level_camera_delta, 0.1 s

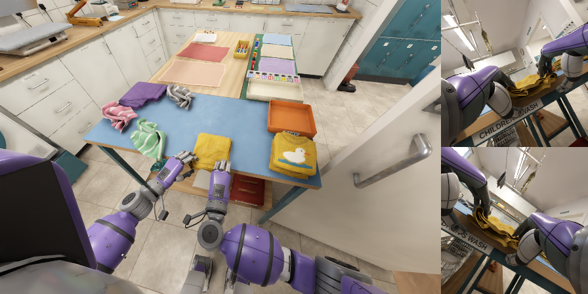R -1 501 260, 13 64 76, 11 -77 63, 40, tips 15 19 124, 21 74 125, 4 74 125, -12 75 122. L -106 501 284, 54 62 56, -28 77 -58, 40, tips 15 -20 124, 21 -74 125, 4 -75 125, -12 -75 122. Base. Camera 502, 0 80 60, 100 0 0

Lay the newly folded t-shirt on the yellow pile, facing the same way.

R500500500500500500500t500500500i500500500m500500500r500499500 L500500500500500500499t500500500i500500500m500501501 B500500500
